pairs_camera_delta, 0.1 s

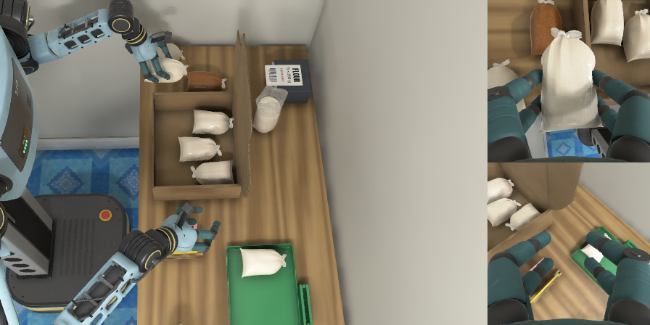R -95 144 1246, 51 -15 85, 75 56 -35, 39, tips 18 -28 131, 19 28 131, -19 28 131, -19 -28 131. L -238 -274 1534, 35 46 81, -2 87 -49, 49, tips 18 31 131, 19 -35 131, -19 -35 131, -19 35 131. Base. Camera 1465, 9 -40 -91

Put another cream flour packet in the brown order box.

R: position x=+0 y=+0 z=+0 rotation rx=+0.1 ry=+0.0 rz=+0.0 grip=+1 thumb thumb_x=+0 thumb_y=+0 thumb_z=+0 index index_x=+0 index_y=+0 index_z=+0 middle middle_x=+0 middle_y=+0 middle_z=+0 | L: position x=+21 y=+54 z=-24 rotation rx=-1.0 ry=-1.3 rz=+0.5 grip=-15 thumb thumb_x=+1 thumb_y=-6 thumb_z=-1 index index_x=+0 index_y=+9 index_z=-1 middle middle_x=+0 middle_y=+10 middle_z=-1 ring ring_x=+0 ring_y=-9 ring_z=-1
